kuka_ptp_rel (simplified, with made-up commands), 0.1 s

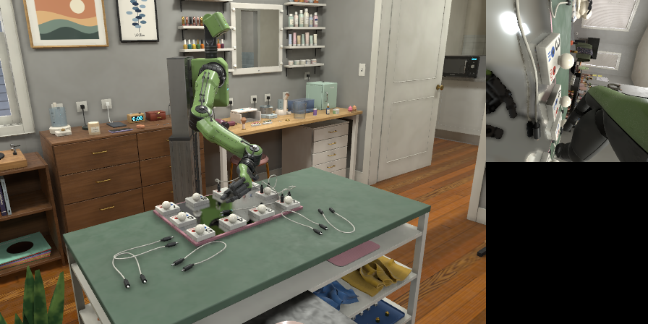R joints -14 66 63 -74 41, 201 -799 908, -73 -48 -49, 51 -86 7, 12, tips 15 28 125, 15 66 126, 6 43 74, -10 40 66. Torso joints 727. Base. Camera 351 -2027 1415, -7 95 -29, 100 7 -2

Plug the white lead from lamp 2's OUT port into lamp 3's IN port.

PTP_REL {A1 -1.12, A2 -0.79, A3 -0.43, A4 3.38, A5 2.55}
